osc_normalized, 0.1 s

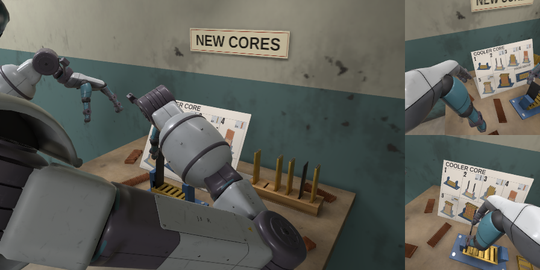R 658 53 168, -5 38 -92, 100 -4 -7, 20, tips 22 31 153, 22 87 155, 9 55 79. L 663 334 254, 0 -42 -91, -100 0 0, 119, tips 21 14 152, 30 -130 154, 6 -130 154. Base. Camera -34 -603 612, 76 53 -38, 57 -82 -1

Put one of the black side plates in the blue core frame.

[-0.028, 0.005, -0.014, -0.003, -0.048, 0.000, 0.93, 0.000, 0.000, 0.000, 0.000, 0.000, 0.000, 0.000, 0.000, 0.000, 0.000, 0.000, 0.000, 0.000, 0.000, 0.000, -1.00, 0.000, 0.000, 0.000, 0.000, 0.000, 0.000, 0.000, 0.000, 0.000, 0.000, 0.000, 0.000]
